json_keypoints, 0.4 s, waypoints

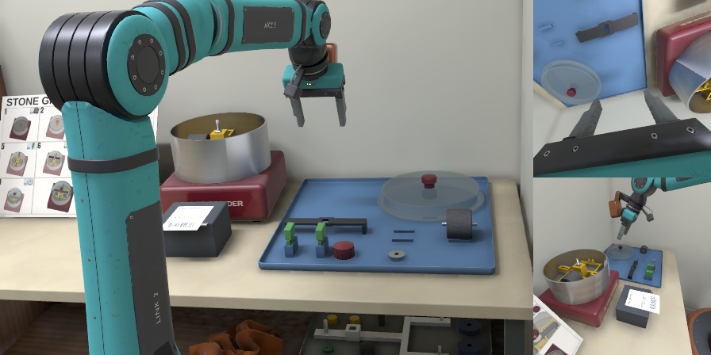R 631 -399 981, 36 -17 -92, 44 90 1, 74. Camera -727 -94 1369, 93 -13 -34, -17 -98 -11
{"arm": {"points": [587.4, -379.2, 1090.8, 609.9, -441.5, 980.2, 651.6, -356.8, 981.2]}}

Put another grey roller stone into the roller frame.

{"arm": {"points": [548.0, -422.1, 1071.2, 534.4, -489.2, 961.9, 614.2, -438.6, 961.8]}}
